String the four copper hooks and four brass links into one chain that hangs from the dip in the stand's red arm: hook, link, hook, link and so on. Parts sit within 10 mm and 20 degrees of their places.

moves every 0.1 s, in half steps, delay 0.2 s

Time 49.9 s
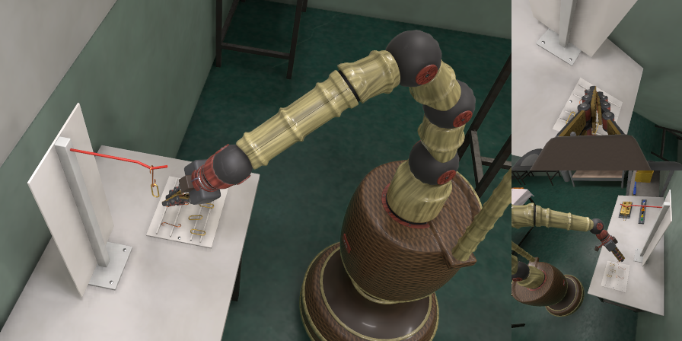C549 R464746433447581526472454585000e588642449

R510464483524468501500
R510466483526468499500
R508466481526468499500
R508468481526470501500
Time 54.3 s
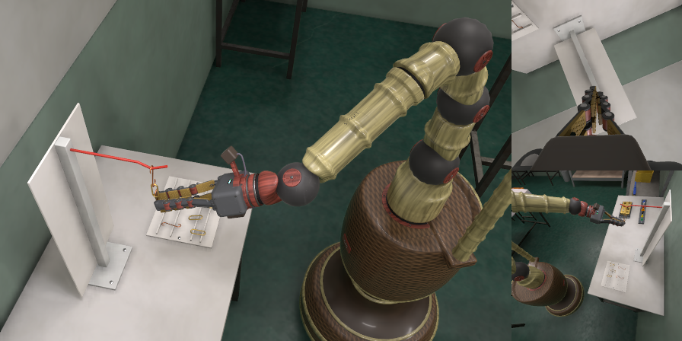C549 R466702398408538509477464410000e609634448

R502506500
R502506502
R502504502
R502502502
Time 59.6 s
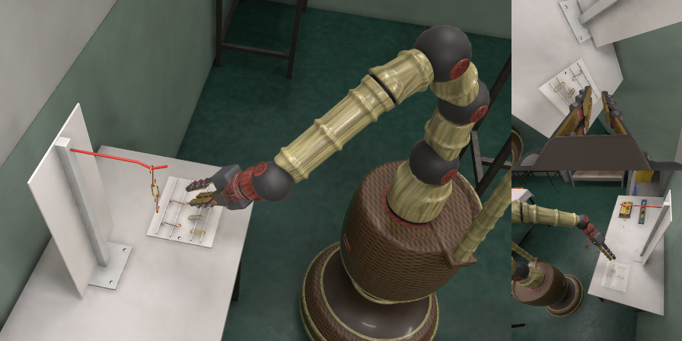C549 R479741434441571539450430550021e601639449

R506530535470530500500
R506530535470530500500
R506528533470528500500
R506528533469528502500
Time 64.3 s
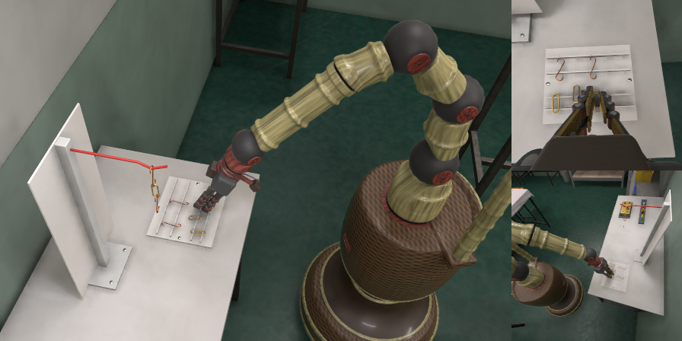C549 R482775453461592508520500598014e589644460

R500454498496502500500
R499450494491508495500
R496452487485514490500
R490456481478518485500
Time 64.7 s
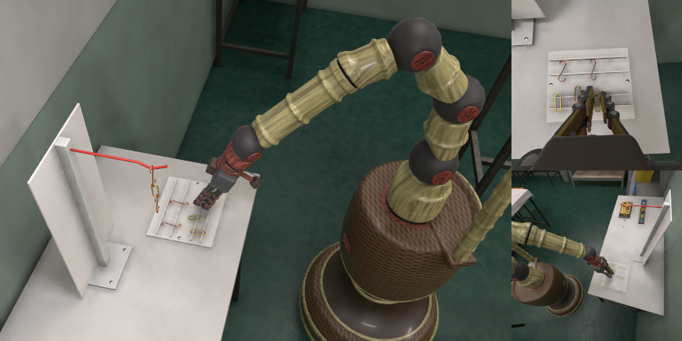C549 R482770453461592508521501598014e591642460

R489458476474522483500
R489458474472524480500
R489458472470524480500
R487458472470524482500
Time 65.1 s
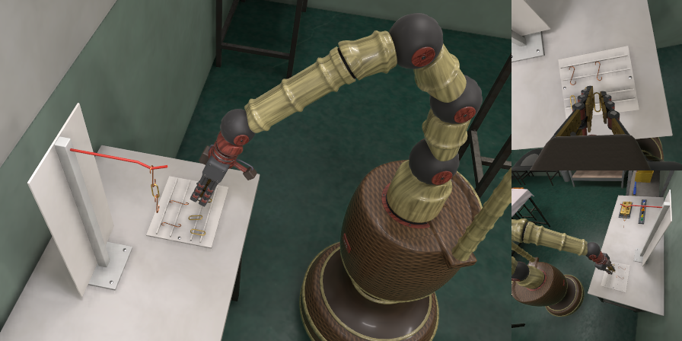C549 R480761449470595499533511594014e590641461

R487458472470524482500
R489458472470524480500
R489458472470524480500
R489460474470524480500
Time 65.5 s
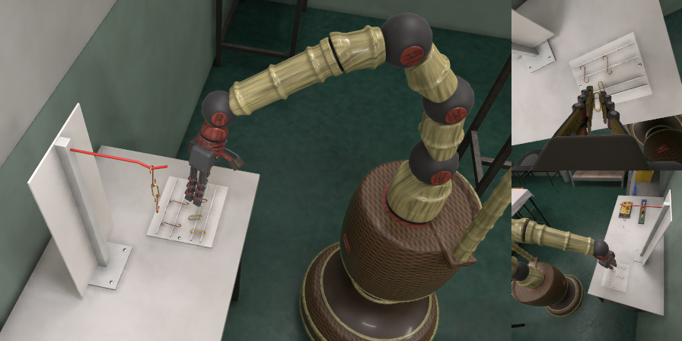C549 R477755444480597486548522585014e586642463

R489460474470524482500
R487458474472524482500
R489458472472526480500
R488456470470524480500
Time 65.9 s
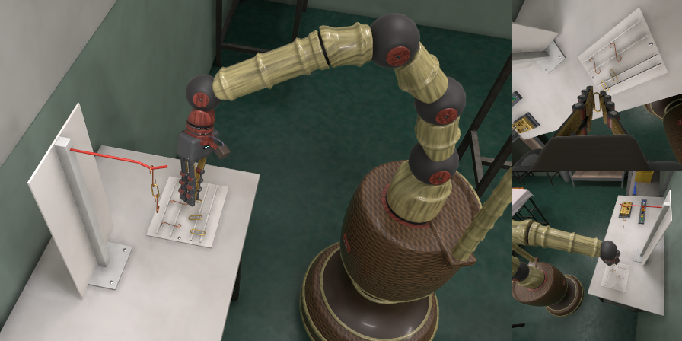C549 R474746437490594467567531568014e581644465

R489458472470524482500
R487458474470524482500
R489458472470524482500
R488456470470524482500
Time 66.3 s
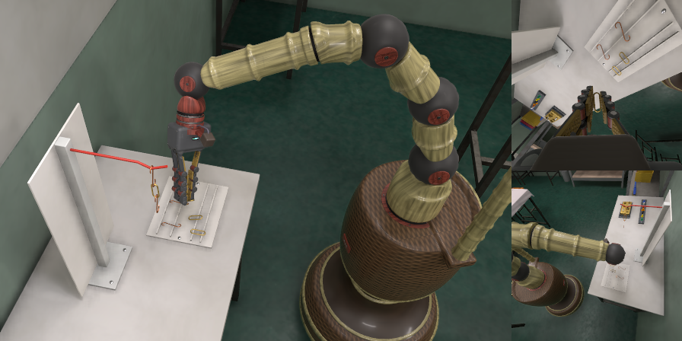C549 R472737431495587450581533549014e576646467

R489458472470524480500
R487458472470526480500
R487456472472524482500
R490456471472524482500
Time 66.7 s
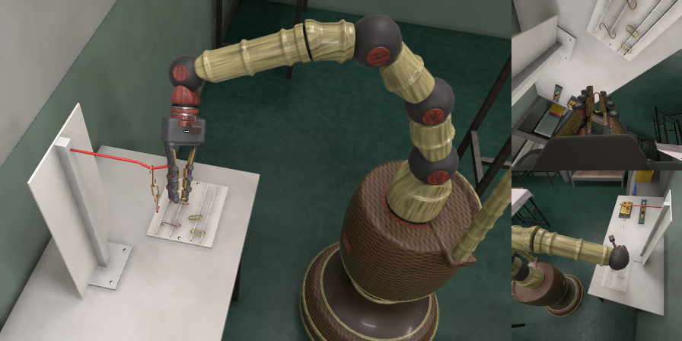C549 R469729425496575435592529527014e573648469

R490458471470524482500
R490462469470526480500
R490462469470524482500
R492464465472524482500
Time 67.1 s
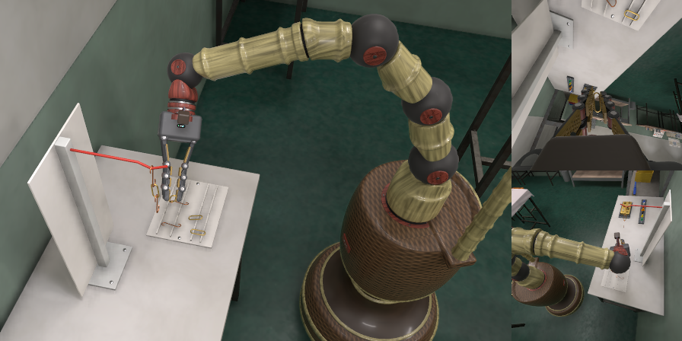C549 R466721419492562422598520506014e572648470

R494468465474522483500
R496474469478520485500
R497480477483514490500
R500488486489508495500
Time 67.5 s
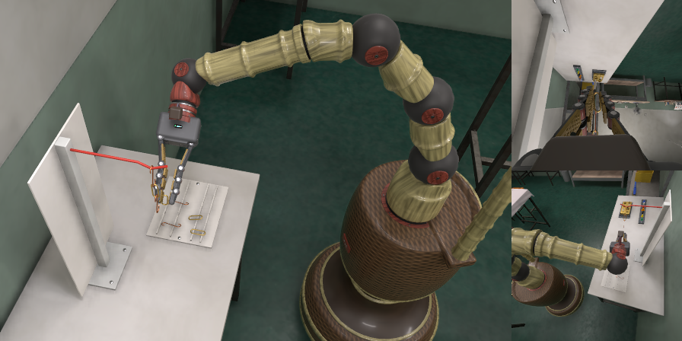C549 R464715413486547413599506487014e573648469

hold
R502496500
hold
hold
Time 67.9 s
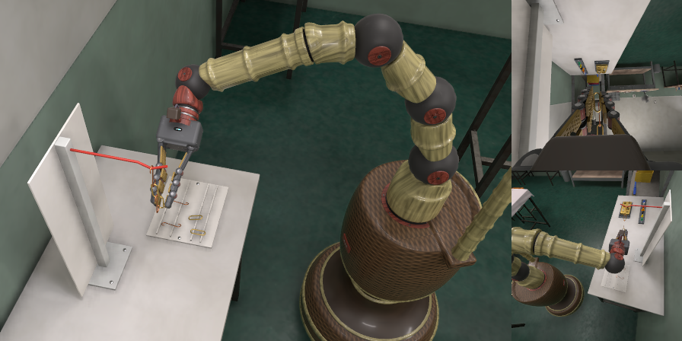C549 R463712409482540410598500480014e574647469

hold
R502496496
R501496494
R501494490
R501494490
R501494490
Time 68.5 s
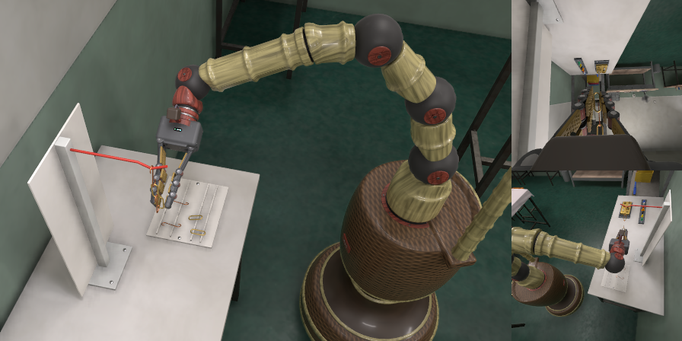C549 R463712409482540410598500480014e574647468

R501494490
R501496490
R501498490
R501500490
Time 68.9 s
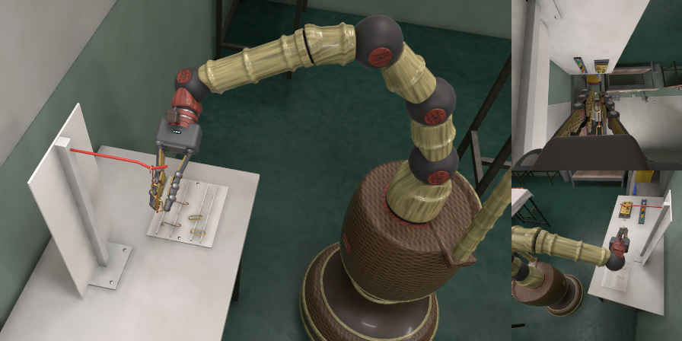C549 R463712406482541410598500480014e574647468

R501500490
R501502492
R501504494
R500506496
